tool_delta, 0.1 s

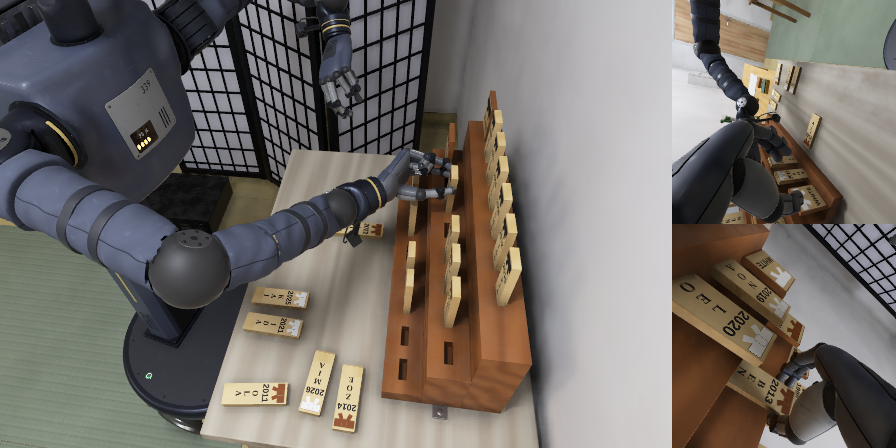R 178 606 620, 99 0 -13, 13 -1 99, 36, tips 14 21 124, 23 72 126, 7 72 126, -10 43 56, -22 42 50. L 5 588 848, 48 84 -24, 45 0 89, 44, tips 15 -17 124, 24 -76 125, 7 -76 125, -9 -40 66, -21 -39 59. Base. Camera 1585, -4 76 65, 100 5 0

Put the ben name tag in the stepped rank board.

R499500498500501500509t501495500i500504500m500504500r500498504l500499503 L500500500t500500500i500500500m500500500r500500499l500500500 B500500500
